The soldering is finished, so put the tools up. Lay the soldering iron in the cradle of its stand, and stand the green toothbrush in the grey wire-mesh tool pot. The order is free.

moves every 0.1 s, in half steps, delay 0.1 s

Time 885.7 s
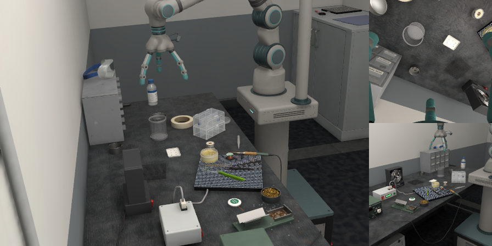C523 R470631688500600500518500402185t500394679i591553679m409553679e570542722

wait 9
R501500499t500501500i499500500m501500500
R510504484500504500500t500512500i490494500m510494500
R519510468500510500500
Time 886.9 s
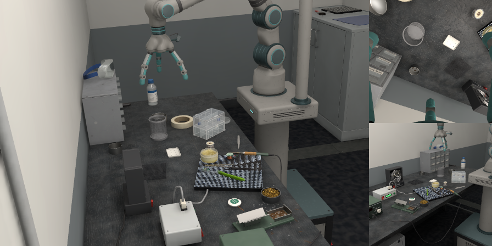C523 R470631687500600500518500402185t500395679i591552679m409552679e570542722

R526516456500526500500t500511499i491495499m509495499
R530520448499544499500t500507499i491495499m509495499
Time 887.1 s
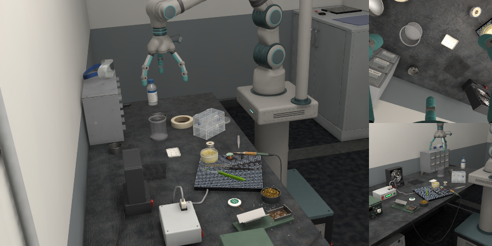C523 R472632683500600500512500401170t500406679i582547679m418547679e571542721

R530520446500554497500t500506500i490495500m510495500
R528518450500560497500t500505500i490494500m510494500
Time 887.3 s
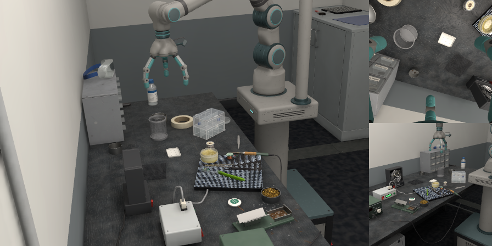C523 R475634679500600500499500400163t500409679i579546679m421546679e571542720

R529518453500562497500t500506500i489494500m511494500
R527520454499562499500t500507500i490494500m510494500
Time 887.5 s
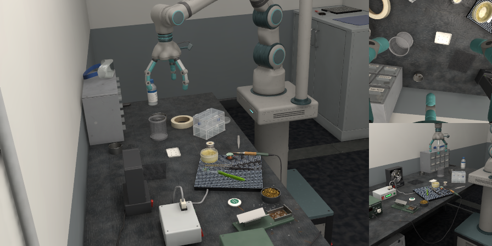C523 R479636672501600500470501405148t500413679i571541679m429541679e571542718

R526522453499562499500t500508500i490494500m510494500
R526520453500562497500t500508500i490494500m510494500
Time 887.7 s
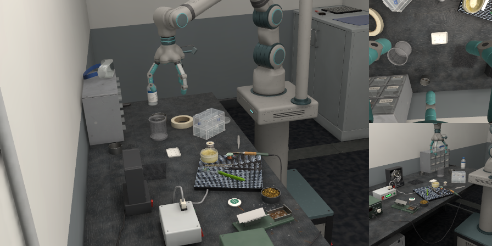C523 R482639667502600500449501414135t500418679i564537679m436537679e572543717

R526520456500562497500t500509500i490494500m510494500
R526520456500564497500t500509500i490494500m510494500
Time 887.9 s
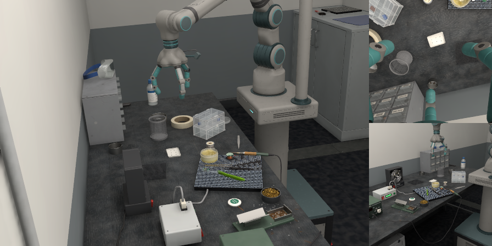C523 R485641661503600500430502429122t500423679i558534679m441534679e571543715

R527522454500564497500t500509500i490494500m510494500
R526524456500562497500t500509500i490494500m510494500
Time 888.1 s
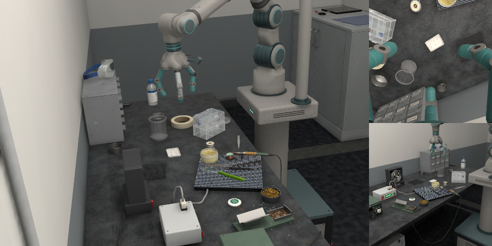C523 R488643656503600499415502448110t500429679i553531679m447531679e571544713

R526524456500562497500t500511500i490494500m510494500
R526524456500562497500t500512500i490494497m510494497
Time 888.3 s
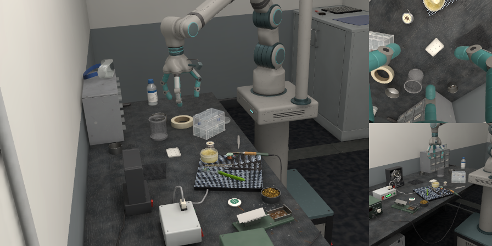C523 R491646652504600499405503469097t500434679i547527679m453527679e571544711

R526524456501562496500t500512500i490494492m511494492
R526526456501562496500t500512500i490494488m510494488
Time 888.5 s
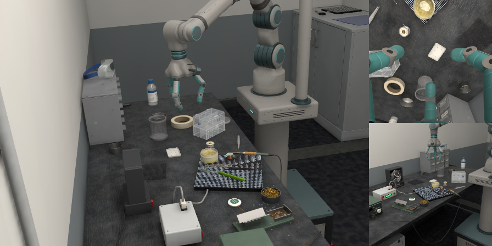C523 R494649647505600498400505493082t500442679i541523677m459523677e570545709

R524526457501562496500t500512498i489493485m511494485
R524526457501562499500t500512492i490494489m510494489
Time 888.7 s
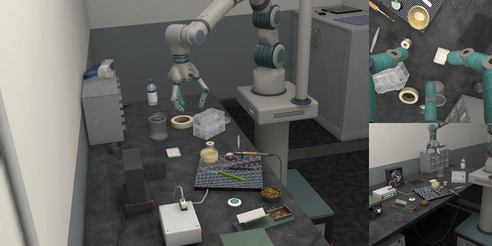C523 R497652642506600498402506516066t500449679i534519669m467519669e570546707

R524530457503562497500t500511488i491495494m509495494
R523532458501562496500t500512486i498499498m502499498
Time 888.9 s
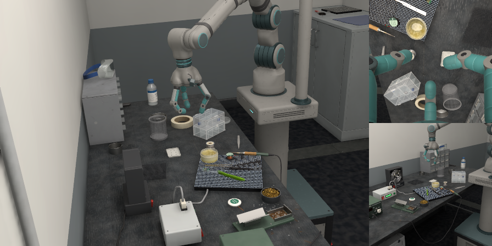C523 R499655637506600498408506539051t500458674i527515662m473516662e570548704

R523530458501562496500t500512489i496498499m503498499
R522530460503562497500t500510494i498499500m502499500
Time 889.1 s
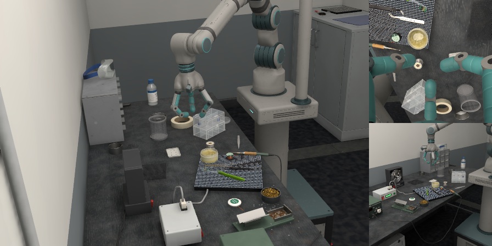C523 R502658632507600497420508560042t500465665i525514661m475514661e569549702

R523534461504562496500t500506498i499500500m501500500
R523536461504564496500t500498502i494497497m506497497
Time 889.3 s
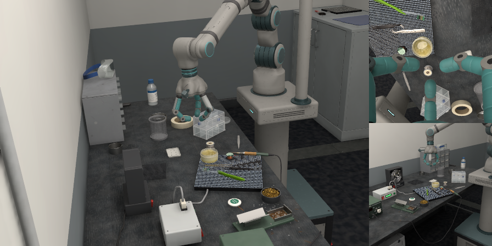C523 R504661629508600497432507573037t500470661i524514661m476514661e569550700

R523536461503564497500t500495501i499500500m501499500
R522536463503562497500t500503499
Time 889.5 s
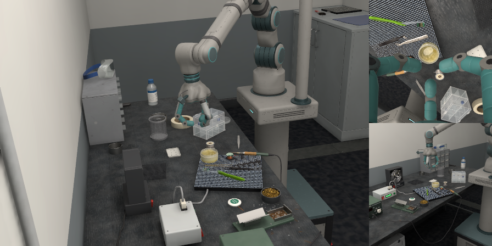C523 R507666623509600497457506590033t500471662i521513660m479513660e568552696

R520536464504562496500t500504498
R520540464504562496500m499501501
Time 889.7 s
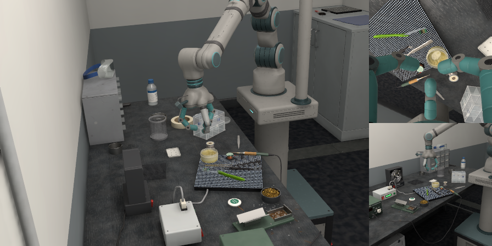C523 R509670619509600496479505598033t500471662i522513660m478512660e567554692

R520542464504562496500
R520544464504560496500
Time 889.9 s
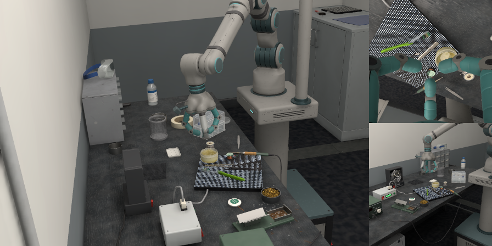C523 R511675615510599496503504600033t500473661i522513661m478513661e567556689

R519548466504552496500
R518548467503538497500
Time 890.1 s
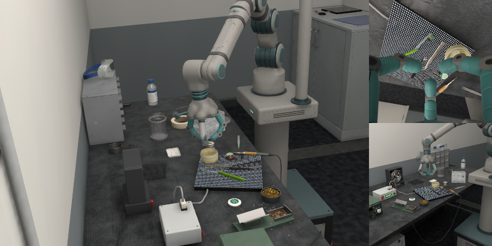C523 R514680612511599496525501597033t500473661i522513661m478513661e566559686

R515540476501522499500
R511528483500510500500
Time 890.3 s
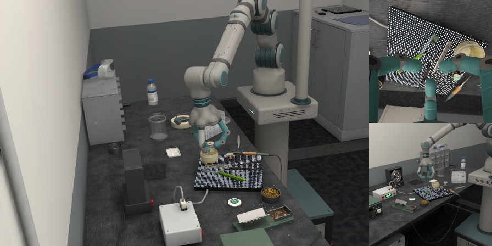C523 R516685608511599496537499593033t500473661i522513661m478513661e566562683

R505514491
hold
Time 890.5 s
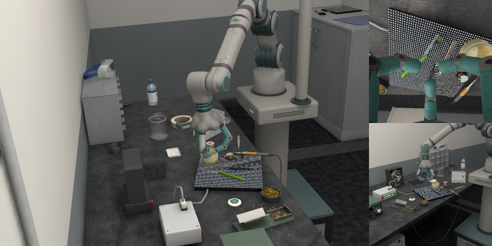C523 R517688607511599496539499592033t500473661i522513661m478513661e566563681

hold
hold
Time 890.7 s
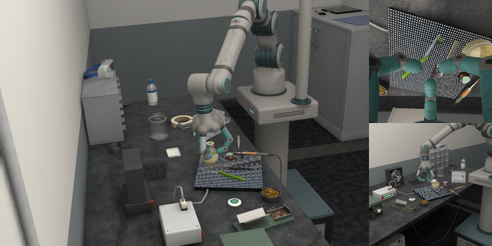C523 R517688606511599496539500592033t500473661i522513661m478513661e566563682

R501518501
R504538501
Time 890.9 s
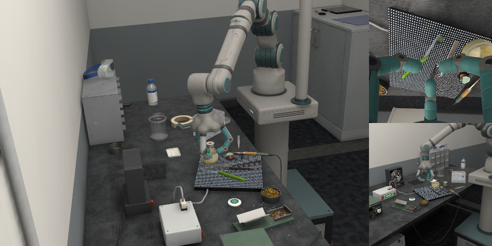C523 R517689606511599495539500592033t500473661i522513661m478513661e565563681

R507550501500498500500
R507550498
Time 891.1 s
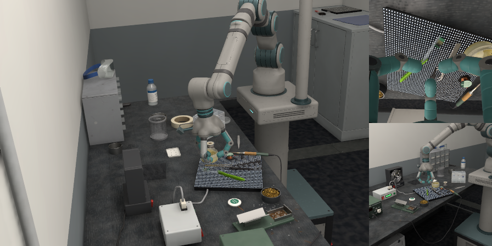C523 R517694607511599496538500592033t500473661i522513661m478513661e565565679

R507550498500498500500
R504542498
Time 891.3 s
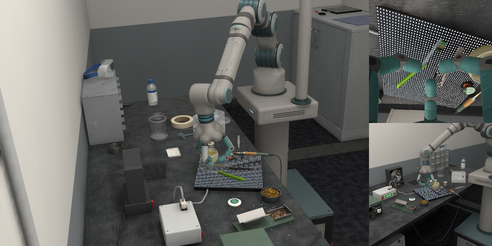C523 R518700606511599496538499593033t500473661i522513661m478513661e564568677

R504534498
R501526499
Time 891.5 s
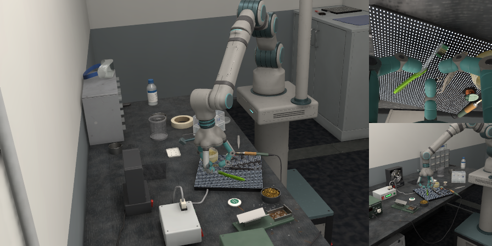C523 R519704606511599496538499593033t500473661i522513661m478513661e564570676

R501518499
R501512501
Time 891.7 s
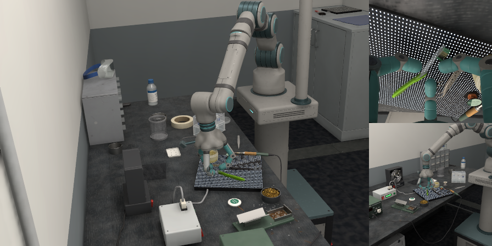C523 R519706606511599496538499593033t500473661i522513661m478513661e563571675

hold
R501504501i501500501
